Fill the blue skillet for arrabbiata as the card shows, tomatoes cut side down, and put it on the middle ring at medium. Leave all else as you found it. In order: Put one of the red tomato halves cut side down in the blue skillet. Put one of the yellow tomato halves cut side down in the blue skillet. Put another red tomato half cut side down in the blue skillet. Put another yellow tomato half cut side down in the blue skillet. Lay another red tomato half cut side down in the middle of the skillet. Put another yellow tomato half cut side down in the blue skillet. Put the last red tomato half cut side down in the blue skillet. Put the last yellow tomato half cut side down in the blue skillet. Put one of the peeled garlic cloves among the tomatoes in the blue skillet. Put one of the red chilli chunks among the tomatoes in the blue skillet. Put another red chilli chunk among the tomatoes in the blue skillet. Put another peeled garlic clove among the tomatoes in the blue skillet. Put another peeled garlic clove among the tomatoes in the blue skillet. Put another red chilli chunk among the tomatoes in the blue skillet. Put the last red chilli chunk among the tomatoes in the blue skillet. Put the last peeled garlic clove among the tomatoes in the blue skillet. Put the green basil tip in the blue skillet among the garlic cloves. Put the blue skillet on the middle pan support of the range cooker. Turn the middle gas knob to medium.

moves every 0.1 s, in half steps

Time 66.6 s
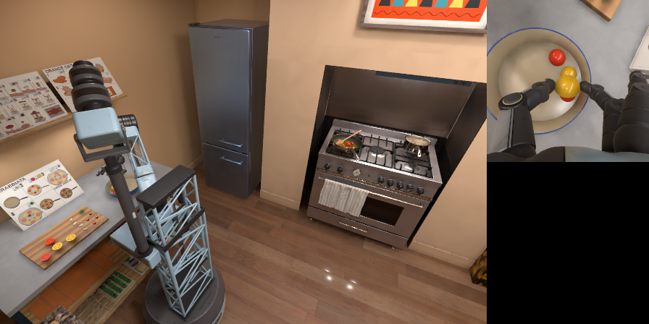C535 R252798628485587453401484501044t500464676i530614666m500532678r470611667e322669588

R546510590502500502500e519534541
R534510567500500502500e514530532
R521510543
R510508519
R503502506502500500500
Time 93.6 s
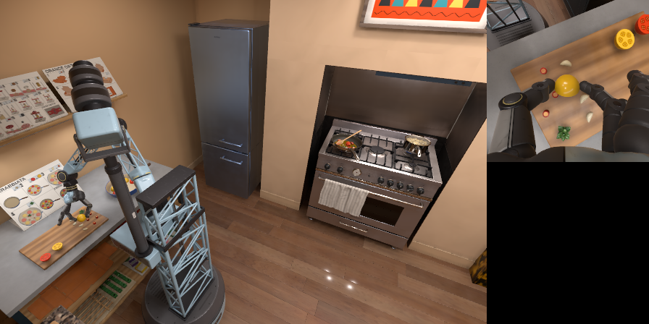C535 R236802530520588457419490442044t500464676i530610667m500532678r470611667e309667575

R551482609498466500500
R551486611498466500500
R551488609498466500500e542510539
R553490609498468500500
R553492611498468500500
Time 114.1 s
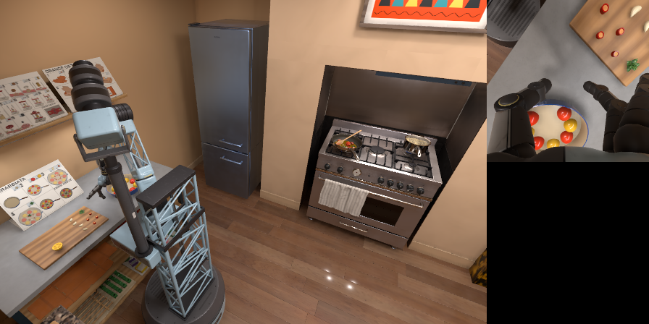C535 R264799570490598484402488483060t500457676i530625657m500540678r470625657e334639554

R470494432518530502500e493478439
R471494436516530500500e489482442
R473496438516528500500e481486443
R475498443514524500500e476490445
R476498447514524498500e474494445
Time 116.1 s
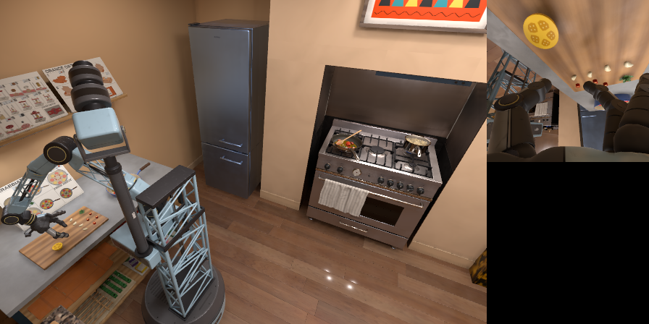C535 R228799494543584533446495584060t500457676i530625657m500540678r470625657e281661503

R454514412511542475500e416604462
R459516423507538479500
R470518446504526484500
R483512472501516490500
R493506489
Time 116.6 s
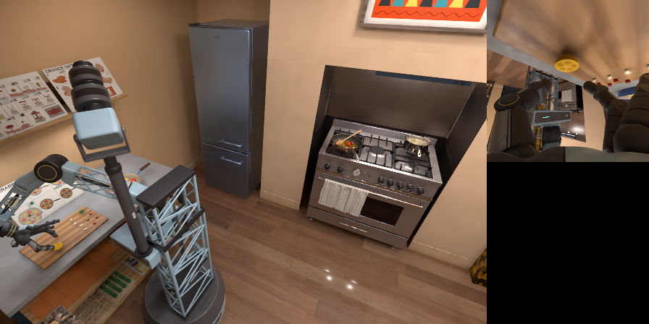C535 R220802479562574524467496594060t500457676i530625657m500540678r470625657e265682495

hold
hold
hold
hold
R500514502
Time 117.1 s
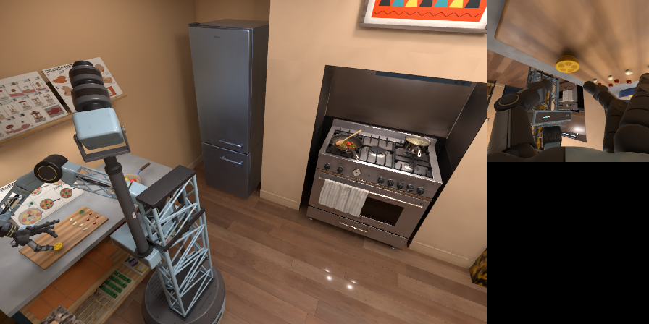C535 R220803479562574524468497595060t500457676i530625657m500540678r470625657e265683496

R500528502
R500544500
R500550500
R500540502
R500526502
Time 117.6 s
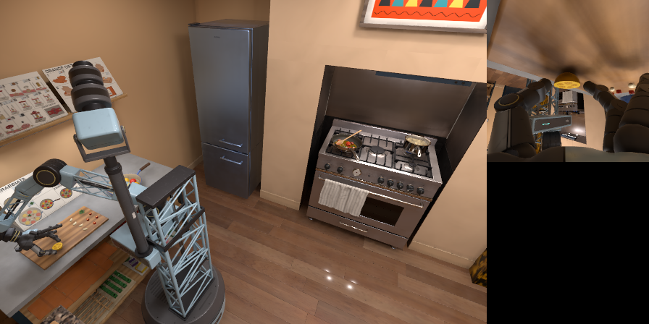C535 R220813479563574524468497595060t500457676i530625657m500540678r470625657e262689495

hold
hold
hold
Rt500504500m500496500
R500500500t500507500m500492500
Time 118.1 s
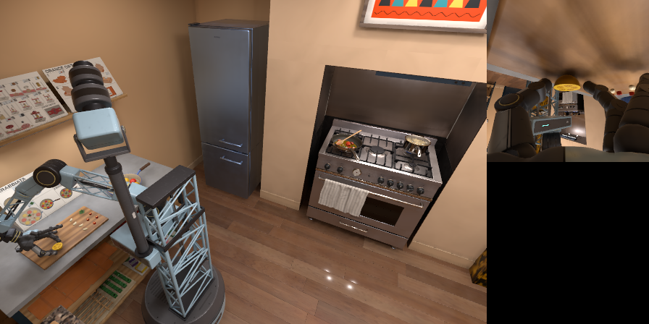C535 R220814479562574524468497595057t500458676i530625657m500539678r470625657e261689495

Rt500510500m500489500
Rt500512500m500494500
Rt500501500m500499500
Rt500502499i500499501m500494498r500498502
Ri500496503m500492498r500495504
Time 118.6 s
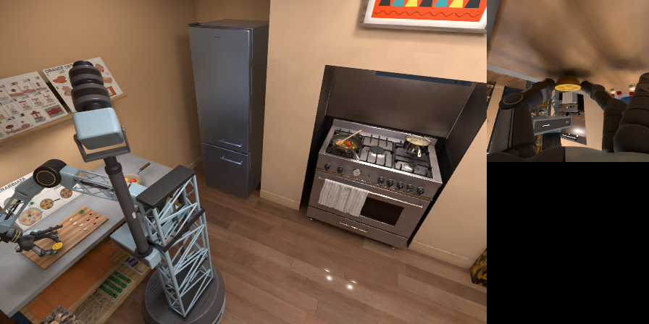C535 R220814479562574524468497595046t500464676i530625657m500534679r470625657e261689495

Rt500503499i500494505m500492498r500494505
Rt500504499i500494505r500495505
Ri500493506r500493505
Ri500494505r500495504
R500494502498498504500i500497502r500498501
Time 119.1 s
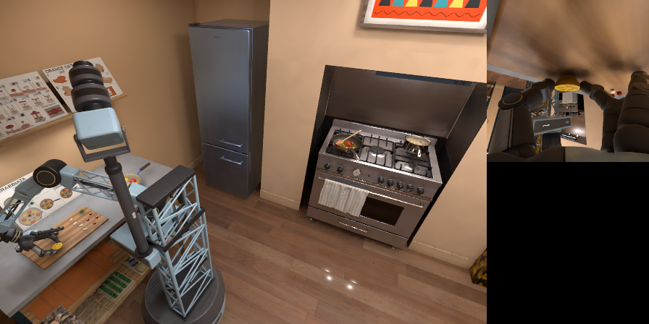C535 R220814479562575524467497595044t500464676i530615665m500532678r470612668e261690495

R499488506497490512500i500501499
R499480512491480525500i500501499m500495499e535436530
R500478516484468536500i500498501e551414565
R497478522476460545500e568398575
R497482524472456547500e579396564
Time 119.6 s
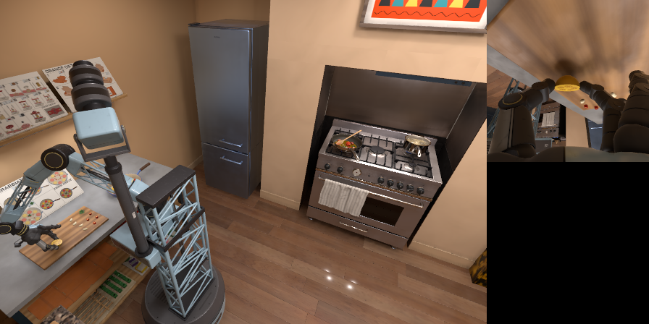C535 R219810483532592525445496584044t500464676i530613666m500532678r470611668e271673505

R495486524468456547500i500498502e583406562
R497490526467458542500e578422570
R497492528465460538500e572440573
R495496526464462532500i500501499e560456568
R495498526464466528500i500503497e550470569
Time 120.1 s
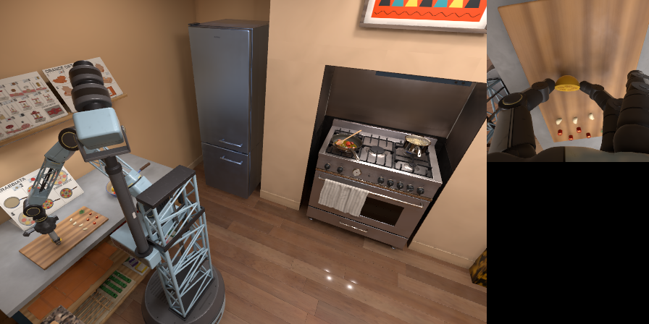C535 R217808488496600503421495562044t500464676i530611668m500532678r470611668e290654522

R493498525467470524500e537486577
R495500522470474518500i500499500e526502586
R494502519474478515500e517516593
R494502517474480513500e514528602
R494502517474480511500e515538613
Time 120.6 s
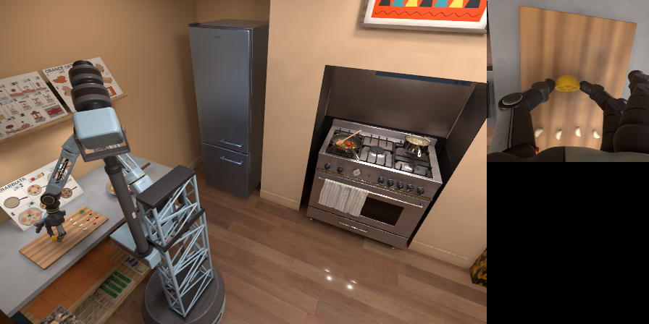C535 R215808493481595474409493541044t500464676i530612667m500532678r470611668e297655543

R494502519475480509500e514552619
R494502517473478509500e515562623
R494502517473478509500e516570621
R492504517473478509500e516580619
R490506519469476506500e514596621
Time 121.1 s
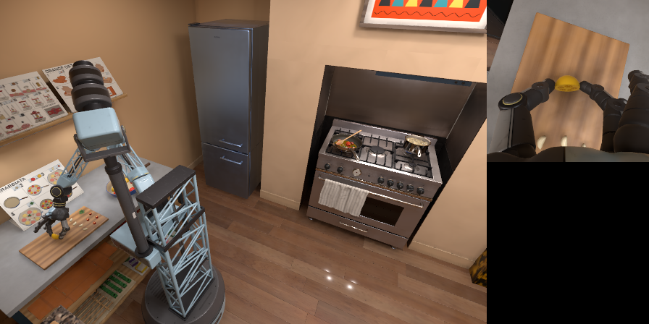C535 R213808497481584450403492523044t500464676i530611667m500532678r470611668e301670571

R490506519465474506500e512610616
R489504521463472506500e510614602
R489508525463472506500e504614583
R488512529463472504500e494610564
R492516531472480501500e493586543
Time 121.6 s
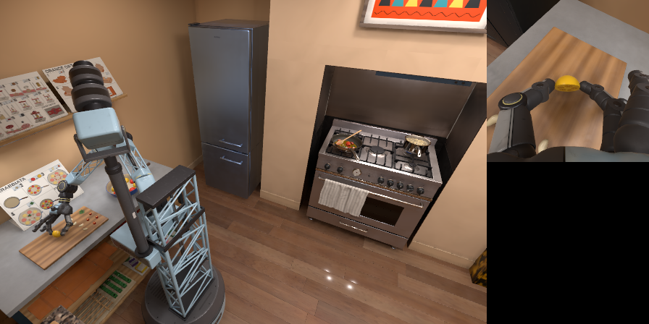C535 R211809503493564424400491501044t500464676i530611667m500532678r470611668e302697594

R496514532484492500500e499552526
R500510530494498499500
R500510534
R500510534
R500510532504502498500
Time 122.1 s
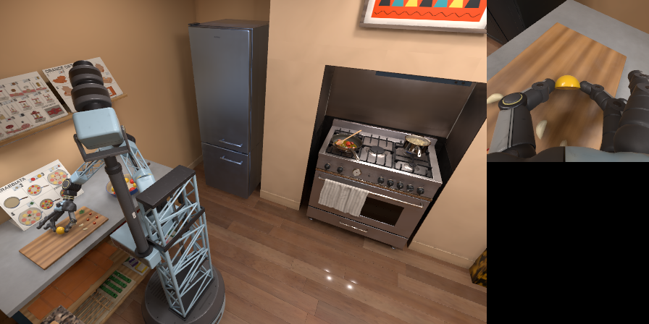C535 R210812511495561421400491500044t500464676i530611667m500532678r470611668e303704599

R501508528518502500500
R499506524532502500500
R500496516547502498500e485396428
R503490512553504498500e484388412
R512474520542504499500e502392420
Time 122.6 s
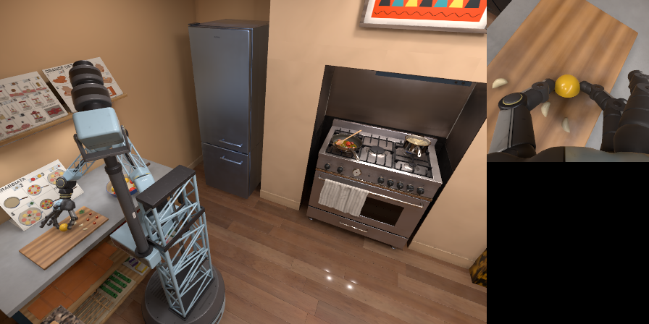C535 R211812517494583445400492500044t500464676i530611667m500532678r470611668e301686587

R524458535526502501500e525410447
R541450561512498501500e554434486
R557456579506496503500e574456519
R566466591
R569474595500498502500
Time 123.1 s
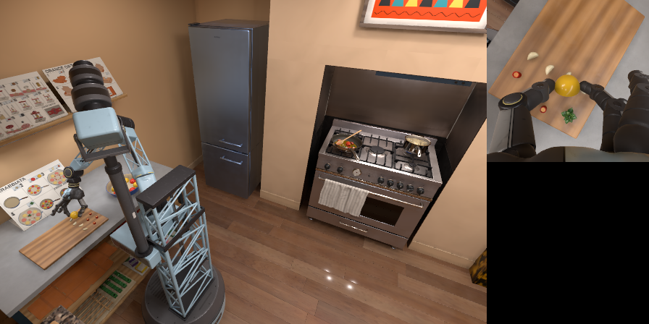C535 R224802536492588453400490498044t500464676i530611667m500532678r470611668e316669584

R569480595498496502500
R571484595498496502500
R571488595500496502500
R571490595500496502500
R571494597500498502500
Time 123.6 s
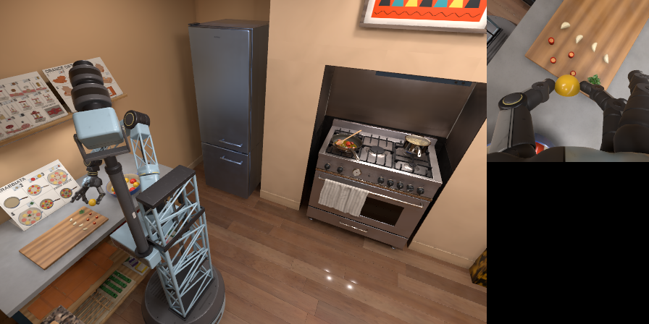C535 R240798558491587452401487495044t500464676i530611667m500532678r470611668e338666592

R571496597500498502500e577506529
R571498597500496502500
R569498597500496502500
R569500597500498502500
R569504595500498502500
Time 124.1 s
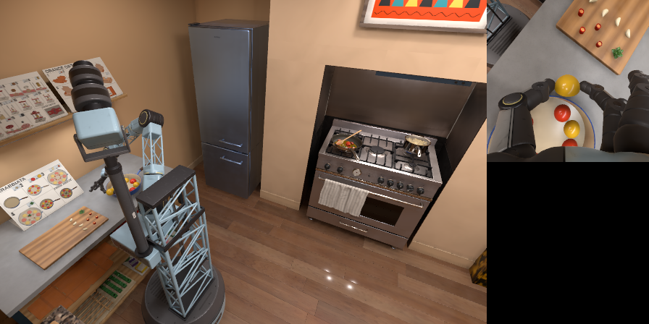C535 R261798587489587452402484493044t500464676i530611667m500532678r470611668e357668599

R566508589500498502500
R559510582500496502500
R543512560
R528512538e523514513
R512508516
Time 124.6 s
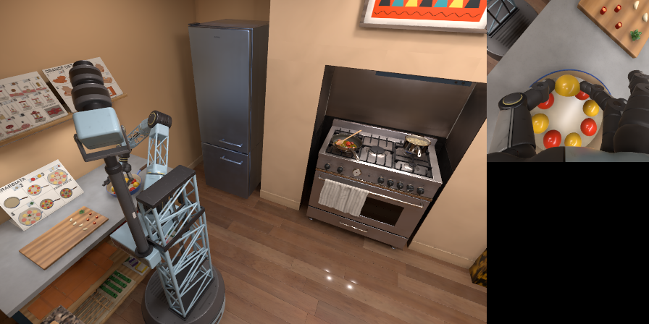C535 R272800602489587451402482491044t500464676i530611667m500532678r470611668e368672603

hold
R500500500502500500500
hold
hold
R498514500496498500500
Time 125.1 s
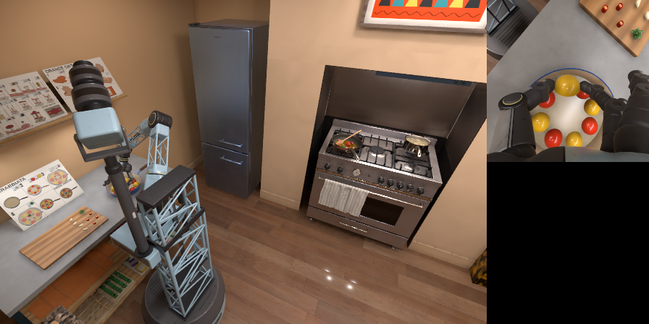C535 R273801603489587452402482491044t500464676i530611667m500532678r470611668e368672603

R498530500492498499500
R500548502490498499500
R500556502492500499500
R500554500
R500544500498500500500
